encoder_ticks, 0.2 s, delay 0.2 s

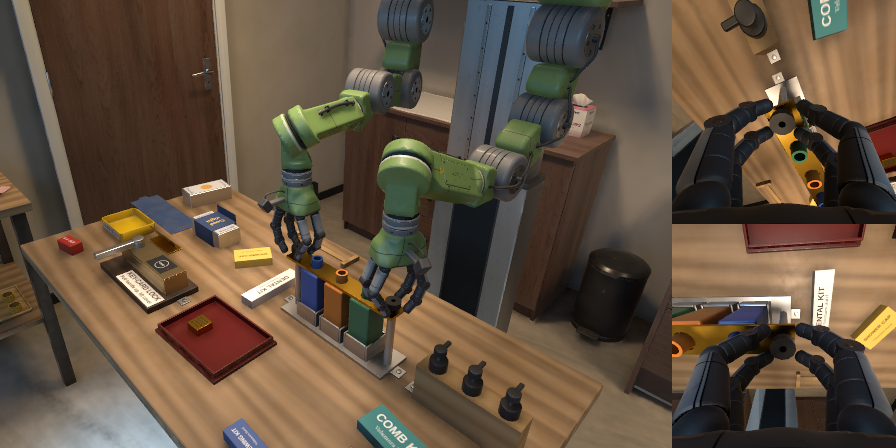R joints -15 3 81 9 38 -114 142, 555 -70 972, 0 0 -100, 1 -100 0, 26, tips 19 -22 146, 18 20 147, -18 21 147, -18 -21 147. L joints -1 8 42 62 59 -147 -144, 556 187 973, 0 0 -100, 91 -42 0, 25, tips 19 21 146, 18 -20 147, -18 -20 147, -18 20 147. Torso joints 803. Base. Camera 1130 599 1496, -63 -62 -47, -71 71 3
1876,2088,2975,2145,2476,752,3663,26,19,-22,146,18,20,147,-18,21,147,-18,-21,147,2033,2144,2522,2756,2722,375,406,25,19,21,146,18,-20,147,-18,-20,147,-18,20,147,803,0,0,2048

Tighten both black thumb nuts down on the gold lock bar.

1877,2087,2926,2223,2503,705,3107,22,18,-19,146,18,19,147,-18,19,147,-18,-20,147,2033,2097,2639,2653,2671,443,939,22,18,20,147,18,-19,147,-18,-19,147,-18,19,147,803,0,0,2048
